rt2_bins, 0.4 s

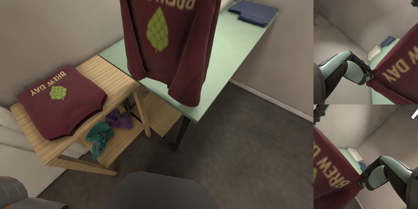R 524 -33 419, 37 -8 -93, 91 -19 38, 0, tips 11 22 104, 17 33 102, 3 36 104. L 590 154 417, 35 -14 -93, -86 35 -38, 0, tips 14 -25 103, 18 -36 103, 4 -34 104. Base. Camera 181 14 476, 52 11 -85, 15 -99 -3

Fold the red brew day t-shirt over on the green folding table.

0 139 127 102 129 128 122 255 128 128 128 128 128 128 128 128 128 146 125 101 127 128 121 255 128 128 128 128 128 128 128 128 128 128 128 128
